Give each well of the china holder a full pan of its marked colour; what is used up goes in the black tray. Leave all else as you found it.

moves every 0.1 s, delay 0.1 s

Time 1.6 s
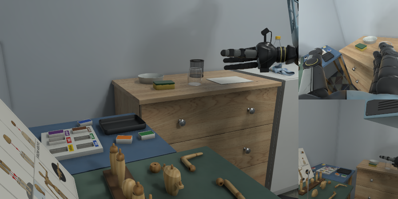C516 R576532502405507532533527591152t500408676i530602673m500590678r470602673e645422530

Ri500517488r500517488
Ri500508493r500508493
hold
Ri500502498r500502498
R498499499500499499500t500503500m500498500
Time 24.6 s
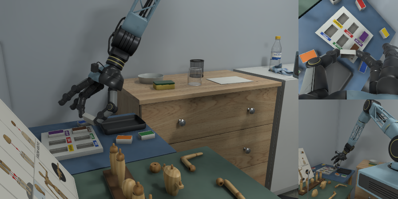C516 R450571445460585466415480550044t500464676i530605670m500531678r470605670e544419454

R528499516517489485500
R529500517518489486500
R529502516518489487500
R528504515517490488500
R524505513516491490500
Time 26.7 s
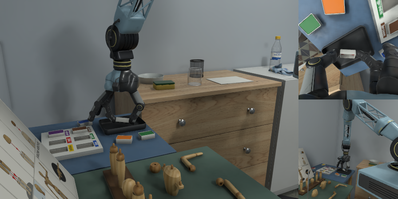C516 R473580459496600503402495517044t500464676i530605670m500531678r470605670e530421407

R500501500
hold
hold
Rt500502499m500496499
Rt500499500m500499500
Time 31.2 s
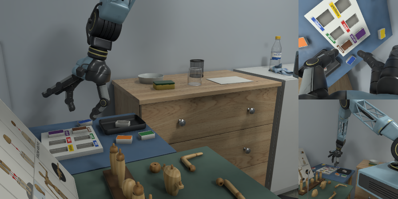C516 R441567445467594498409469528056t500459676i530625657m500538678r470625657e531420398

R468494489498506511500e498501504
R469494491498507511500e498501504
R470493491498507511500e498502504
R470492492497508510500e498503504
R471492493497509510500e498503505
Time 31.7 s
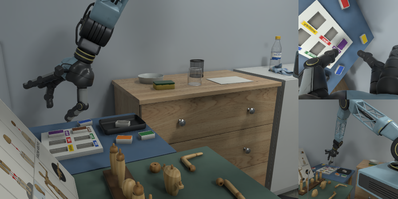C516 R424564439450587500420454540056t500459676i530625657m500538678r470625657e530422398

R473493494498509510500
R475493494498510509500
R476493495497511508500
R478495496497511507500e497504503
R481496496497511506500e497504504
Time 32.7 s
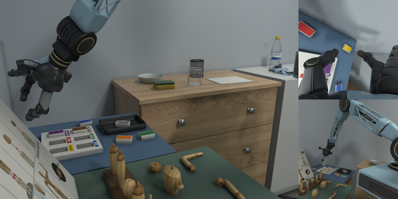C516 R403559435435575514454447571056t500459676i530625657m500538678r470625657e527425402

R494503492495511500500
R497505491494511499500
R499506491493511498500e497504502
R500507489493510498500e497504500
R501508484492510497500e497504500
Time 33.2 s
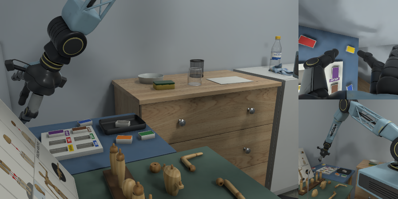C516 R401561431439577518468455583056t500459676i530625657m500538678r470625657e526427402

R502509484492509496500e498504501
R502506485492508496500
R503507484492507496500
R503507483492506496500e498503502
R504507481492506496500
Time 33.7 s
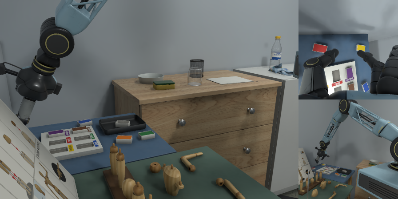C516 R403566422447584515480470593056t500459676i530625657m500538678r470625657e524429403

R504506480492505496500
R504505481493504496500e499502503
R503504483493504497500e499502501
R503504482493504497500e499502501
R503503483493503497500e499502503
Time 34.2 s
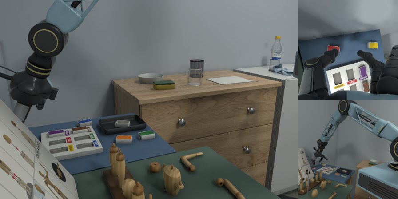C516 R405569411455589507488486598056t500459676i530625657m500538678r470625657e524431403

R503503485493502497500e499502503
R502502486494502497500
R502501488495502497500
R501500490496501498500
R501500492497501499500
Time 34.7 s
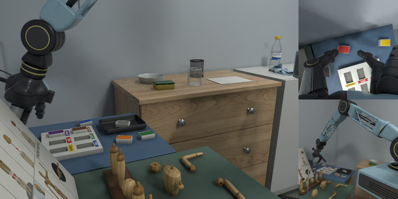C516 R406570404459591501491495599056t500459676i530625657m500538678r470625657e523432404

R501501494497501499500
R501500495
hold
hold
hold
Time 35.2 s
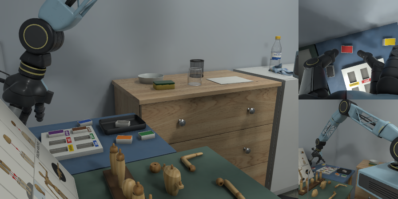C516 R406570401460592498492499600056t500459676i530625657m500538678r470625657e523432405

R500500500
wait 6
R499505499m500499500
R498510499t500503500i500499501m500494499r500499501
R497515498t500501500i500500499m500499500r500500499
R496517498t500503499i500499500m500497499r500499500
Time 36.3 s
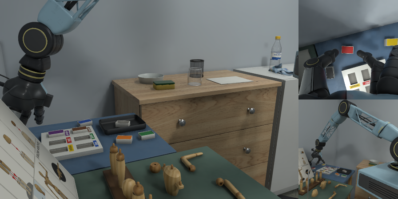C516 R406573401460592498492499600053t500460676i530624657m500536678r470624657e522434405

R496519498t500501500i500501499m500502500r500501499
R497518499i500503497r500503497
R499515500i500503497r500503497
R500510500i500505496r500505496
R500505501
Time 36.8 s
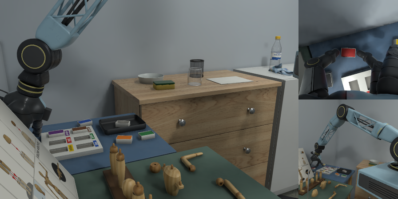C516 R404582400460592498492499600053t500461676i530620661m500537678r470620661e518441404

R500502501i500505496r500505496
Ri500504497r500504497
Ri500501498r500501498
Rt500502500m500499500
Rt500505500m500495500
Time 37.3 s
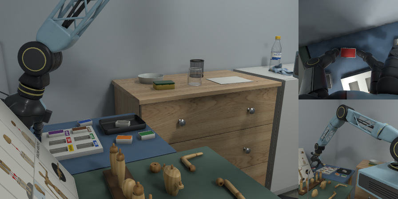C516 R404583400460592498492499600053t500461676i530623659m500537678r470623659e518441404

hold
Rt500505500m500495500
Rt500501500m500499500
Rt500503499i500504496m500495499r500504496
R500499500500499500500i500501500m500494498r500501500
R502494500500498500500t500504499i500498501m500493498r500498501
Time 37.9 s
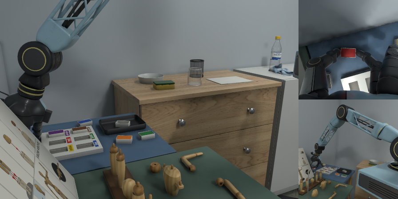C516 R404583400460592498492499600045t500465676i530619662m500533678r470619662e518441404

R504489502501496499500i500497502m500494499r500497502
R510487505503489497500i500494504r500494505
R516489508505481495500i500492506r500492506
R521492512505474494500i500492505r500494504
R524494514505470493500i500494504r500499500
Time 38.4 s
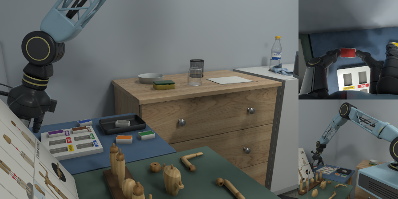C516 R411578403466594494466494594044t500465676i530610668m500532678r470610668e521436414

R524496515505468493500i500496502r500499500
R523497515505466493500i500497502r500496502
R521498515503465494500
R518499516502465494500
R515499516501466494500
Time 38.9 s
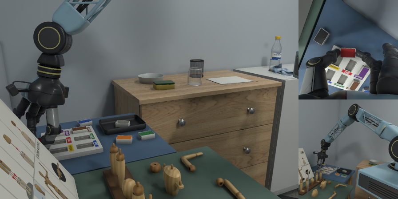C516 R421576410480597487421493561044t500465676i530606671m500532678r470607670e524435430

R511500515500466495500
R508500515498465496500
R506499516497465497500
R504498515496467497500
R502499514496468498500
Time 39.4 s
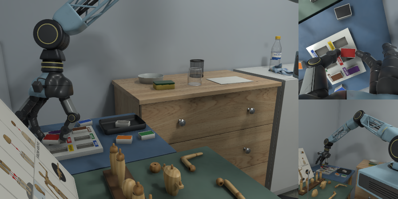C516 R427575418498598478400498503044t500465676i530605671m500532678r470606670e525444448

R500500513495472498500
R500500511495478499500
R499502507497485499500
R500503503498491500500
R500503500
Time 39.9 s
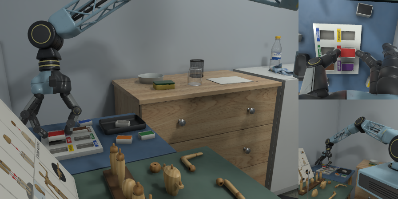C516 R427576423510596472408498462044t500465676i530605671m500532678r470606670e523457455

hold
hold
hold
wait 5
R499501501
R499503502
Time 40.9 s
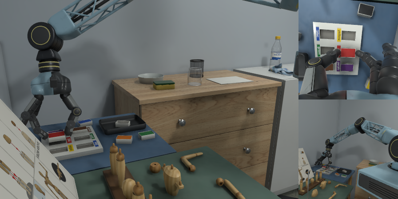C516 R427576423510595472408498461044t500465676i530605671m500532678r470606670e523457456

R500505502
R500505501
R500504500
R500503499
R500503499
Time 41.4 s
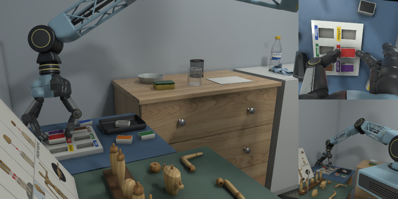C516 R427578424510595472408498461044t500465676i530605671m500532678r470606670e523459456

hold
R500501499
R501500499
hold
hold
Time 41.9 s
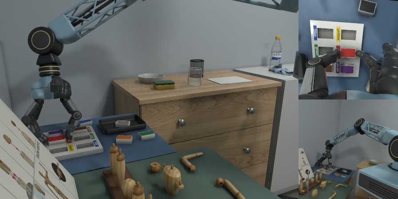C516 R427579423510595472408498461044t500465676i530605671m500532678r470606670e522459455

hold
Rt500502500m500497500
Rt500499500m500499500
Rm500501500
Rt500499500
Rt500499500m500501500
